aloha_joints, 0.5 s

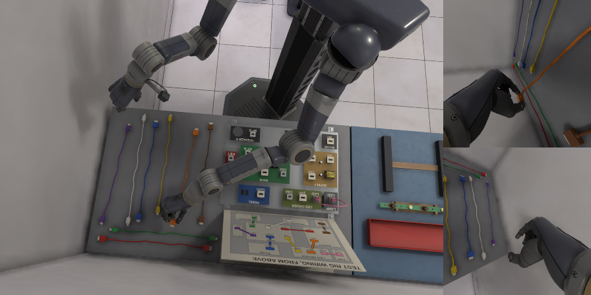R joints -7 45 -7 85 -11 -94 3, 604 -144 243, 1 -21 -98, 100 4 0, 23, tips 15 21 124, 15 73 126, 6 43 74, -10 40 66, -21 39 60. L joints 24 44 -51 51 17 -28 -39, 726 233 72, 53 47 -71, -68 73 -2, 9, tips 15 -29 124, 16 -61 126, 7 -44 69, -10 -40 60, -21 -40 55. Torso joints 649. Base. Camera 601 346 1206, -15 -19 -97, -80 61 1
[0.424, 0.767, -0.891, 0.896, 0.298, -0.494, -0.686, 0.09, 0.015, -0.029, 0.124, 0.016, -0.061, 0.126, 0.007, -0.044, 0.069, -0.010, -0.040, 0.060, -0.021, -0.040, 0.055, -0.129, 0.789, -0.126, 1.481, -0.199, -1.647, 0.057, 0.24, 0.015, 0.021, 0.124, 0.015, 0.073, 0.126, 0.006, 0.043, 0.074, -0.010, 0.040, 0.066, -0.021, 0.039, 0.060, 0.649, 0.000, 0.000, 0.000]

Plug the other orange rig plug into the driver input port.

[0.342, 0.860, -0.793, 0.889, 0.423, -0.728, -0.468, 0.00, 0.016, -0.035, 0.123, 0.017, -0.054, 0.124, 0.007, -0.044, 0.065, -0.011, -0.042, 0.058, -0.021, -0.041, 0.052, -0.243, 0.726, -0.184, 1.460, -0.386, -1.712, 0.308, 0.23, 0.015, 0.021, 0.124, 0.015, 0.073, 0.126, 0.006, 0.043, 0.074, -0.010, 0.040, 0.066, -0.021, 0.039, 0.059, 0.649, 0.000, 0.000, 0.000]
